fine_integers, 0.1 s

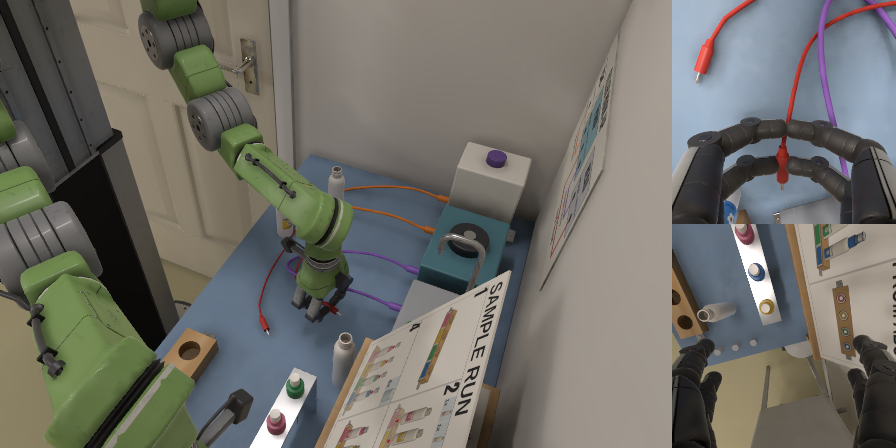R 539 -417 276, 5 3 -100, 97 -22 4, 126, tips 18 -74 147, 18 74 147, -18 74 147, -18 -74 147. L 467 21 53, -4 9 -99, 26 96 8, 0, tips 18 8 131, 18 -5 130, -18 -11 129, -18 10 129. Base. Camera 710 -512 867, -27 65 -71, 91 41 3
53876,-41708,27639,24461,19591,941,12610,1842,-7386,14666,1842,7369,14672,-1842,7369,14672,-1842,-7369,14672,46664,2129,5293,-3955,-30596,-1325,0,1814,783,13096,1842,-492,13048,-1842,-1115,12946,-1842,964,12937,0,0,0

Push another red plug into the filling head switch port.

53881,-41726,27620,24457,19588,939,12610,1842,-7381,14669,1842,7362,14675,-1842,7362,14675,-1842,-7362,14675,49452,2302,5121,-1531,-30669,-1518,0,1825,-1212,11460,1842,2301,10563,-1842,1568,10817,-1842,-1661,10819,21,1,-3
